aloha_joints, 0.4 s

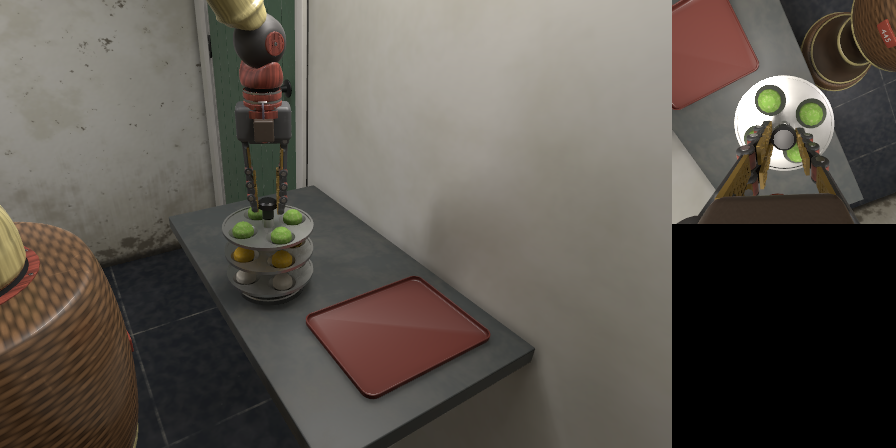R joints -2 3 37 105 -1 35 125, 494 16 955, 0 -1 -100, -84 54 0, 33. Torso joints 248. Base. Camera 87 -620 1323, 59 64 -49, 75 -66 4
[-0.038, 0.048, 0.647, 1.828, -0.010, 0.614, 2.188, 0.25, 0.248, 0.000, 0.000, 0.000]

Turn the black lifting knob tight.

[-0.040, 0.049, 0.647, 1.824, -0.009, 0.620, 2.924, 0.34, 0.248, 0.000, 0.000, 0.000]
